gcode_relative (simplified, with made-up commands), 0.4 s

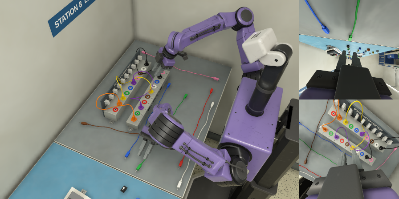R 519 -144 233, 39 14 -91, 67 -72 19, 21. L 421 223 80, 11 78 -62, -99 13 -1, 21. Base. Camera 149 740 1149, 27 -59 -76, -91 -42 0

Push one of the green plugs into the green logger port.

T1 G91 G1 X-1.6 Y-9.1 Z-0.4 A-1.3 B0.9 C0.3 S20.8
T2 G91 G1 X-1.0 Y1.7 Z-8.4 A1.3 B-0.1 C-0.5 S20.8
